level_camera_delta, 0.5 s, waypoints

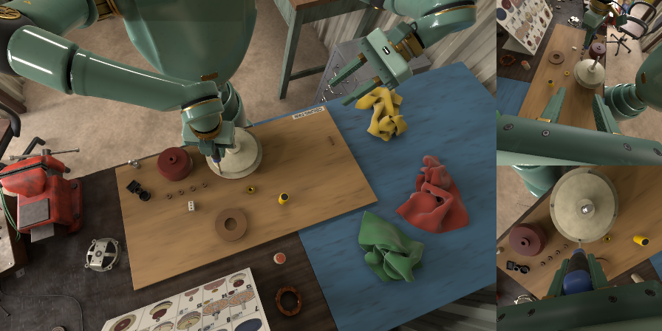R -86 585 278, 1 100 0, 100 -1 -9, 29. L 207 441 360, -67 70 -23, -33 0 95, 45. Base. Camera 801, 0 93 38, 100 0 0

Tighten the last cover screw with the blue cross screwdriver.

R501504498501622501490 L500500499500499500500 B500500500
